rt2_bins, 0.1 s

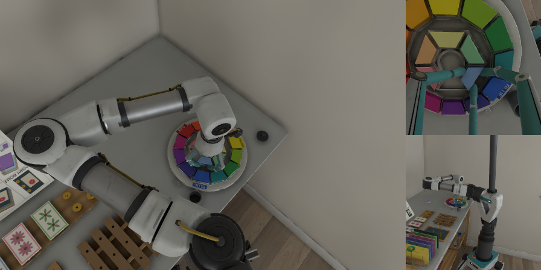R -5 -462 30, 0 0 -100, 50 87 0, 30, tips 0 -24 200, 17 10 199, -17 10 200. Base. Camera 152 -188 818, -20 -42 -88, -95 30 7

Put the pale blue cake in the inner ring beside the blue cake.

0 128 128 128 128 128 128 216 128 125 129 128 129 128 129 129 128 128 128 128
